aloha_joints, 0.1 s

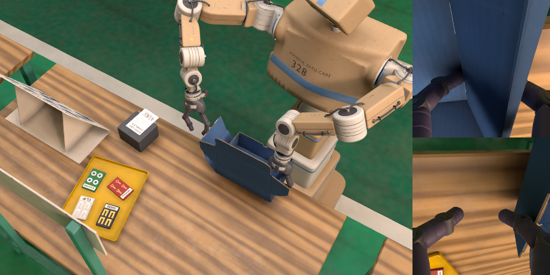R joints 110 48 -117 103 -56 9 53, 444 -278 965, 19 26 -95, -8 97 25, 40, tips 0 -29 146, 0 28 147. L joints 98 -7 -120 83 -66 -3 95, 421 76 872, 24 11 -97, -9 99 9, 39, tips 0 28 146, 0 -28 147. Torso joints 528. Base. Camera 1230 369 2333, -46 -36 -81, -61 79 0
[1.704, -0.127, -2.096, 1.450, -1.155, -0.060, 1.664, 0.31, 0.000, 0.028, 0.146, 0.000, -0.028, 0.147, 1.920, 0.837, -2.035, 1.795, -0.985, 0.159, 0.926, 0.32, 0.000, -0.029, 0.146, 0.000, 0.028, 0.147, 0.528, 0.000, 0.000, 0.000]

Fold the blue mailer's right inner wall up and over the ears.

[1.689, -0.143, -2.112, 1.424, -1.159, -0.057, 1.658, 0.34, 0.000, 0.028, 0.146, 0.000, -0.031, 0.149, 1.977, 0.649, -1.995, 1.825, -1.114, 0.122, 1.110, 0.33, 0.000, -0.029, 0.146, 0.000, 0.030, 0.147, 0.528, 0.000, 0.000, 0.000]
